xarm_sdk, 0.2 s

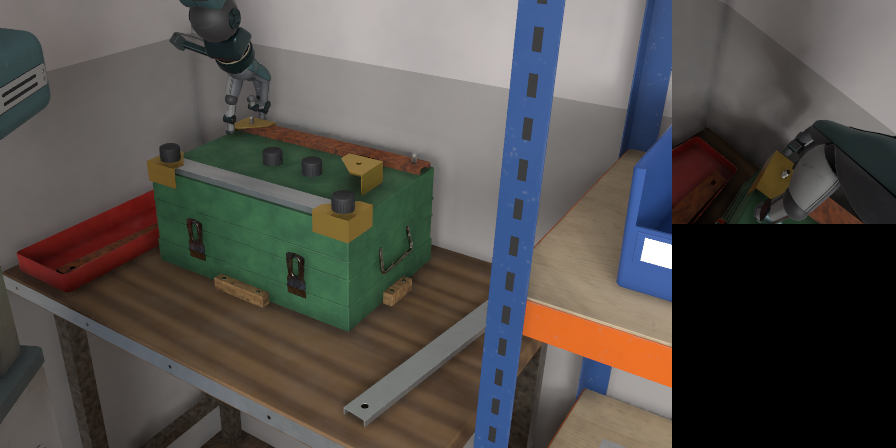R 673 -182 187, 3 13 -99, 87 -48 -4, 50, tips 15 2 124, 15 91 126, 6 44 74. Base. Camera -583 -465 634, 88 9 -46, 9 -100 -1
arm.set_servo_cartesian([673.0, -182.5, 186.6, -177.8, -7.5, 60.8])
arm.set_gripper_position(440)
arm.move_thumb(14.9, 2.5, 124.2)
arm.move_index(14.9, 90.7, 125.8)
arm.move_middle(6.1, 43.6, 74.1)
base.move(0.0, 0.0, 0.0)

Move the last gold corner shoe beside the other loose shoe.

arm.set_servo_cartesian([672.9, -182.7, 184.2, -178.0, -7.6, 60.8])
arm.set_gripper_position(443)
arm.move_thumb(14.9, 1.7, 124.2)
arm.move_index(14.9, 91.1, 125.8)
arm.move_middle(6.1, 43.6, 74.3)
